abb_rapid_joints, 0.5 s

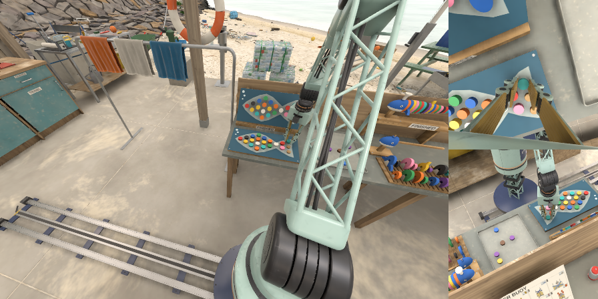R joints 49 47 106 0 28 21, 526 -576 49, 0 1 -100, -95 -33 0, 30. Torso joints 163. Base. Camera 51 173 772, 60 -32 -73, -46 -89 0
MoveAbsJ [49.4,46.8,105.5,0.4,28.0,21.3], vmax, fine, tool0;
g_MoveTo 29.7;
Set_torso [163.0];
Set_base [0.0,0.0,0.0];

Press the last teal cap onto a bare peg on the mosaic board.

MoveAbsJ [49.3,47.9,105.7,0.4,26.7,21.3], vmax, fine, tool0;
g_MoveTo 0.0;
